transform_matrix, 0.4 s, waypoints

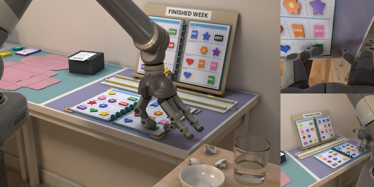R 241 -474 17, -4 -9 -99, -41 -91 10, 29, tips 0 -27 157, 30 120 161, 0 25 160, -30 122 160. Base. Camera -916 -667 589, 91 20 -36, 21 -98 -2
matrix: 0.911 -0.409 -0.043 0.241 -0.412 -0.907 -0.093 -0.474 -0.001 0.102 -0.995 0.017; gripper: 0.029; thumb: 0.000 -0.027 0.157; index: 0.030 0.120 0.161; middle: 0.000 0.025 0.160; ring: -0.030 0.122 0.160
base: 0.000 0.000 0.000

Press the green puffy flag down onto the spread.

matrix: 0.911 -0.409 -0.045 0.241 -0.411 -0.906 -0.095 -0.473 -0.002 0.105 -0.994 0.010; gripper: 0.030; thumb: 0.000 -0.027 0.158; index: 0.030 0.125 0.157; ring: -0.030 0.125 0.156
